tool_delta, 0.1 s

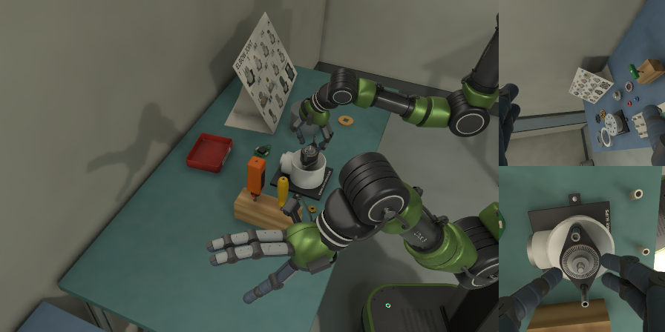R 191 906 1031, 2 100 -1, 90 -2 -44, 40, tips 0 -29 145, 12 28 146, -12 28 147. L -17 576 358, -92 32 -24, 31 95 8, 126, tips 0 75 145, 12 -74 147, -12 -74 147. Base. Camera 1888, 0 70 72, 100 0 0

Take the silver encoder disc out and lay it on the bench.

R500500519500500500500t500499500i500500500m500501500 L500500500 B500500500
